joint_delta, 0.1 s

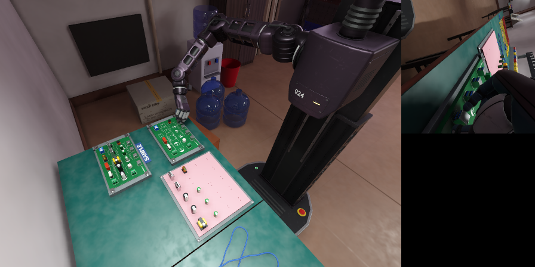R joints 68 86 -108 89 153 -41 -145, 386 -385 22, 47 2 -88, -2 100 1, 11, tips 13 22 105, 12 57 106, 5 36 62, -9 34 56, -18 33 50. Torso joints 631. Base. Camera 682 225 640, -39 -57 -73, -83 56 1

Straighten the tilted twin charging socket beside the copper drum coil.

R501500500500499500501492t500505500i501493500m500500499r500500500l500500500 B500500500
